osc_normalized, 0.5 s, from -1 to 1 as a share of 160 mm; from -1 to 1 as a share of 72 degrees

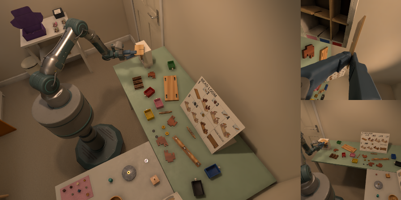R 708 -111 201, 60 -80 1, -2 0 100, 2. Base. Camera -55 -995 1164, 39 41 -82, 61 -78 -10

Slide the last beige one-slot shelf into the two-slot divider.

[-0.246, 0.206, -0.343, -0.031, -0.023, 0.272, 1.00, 0.000, 0.000, 0.000]
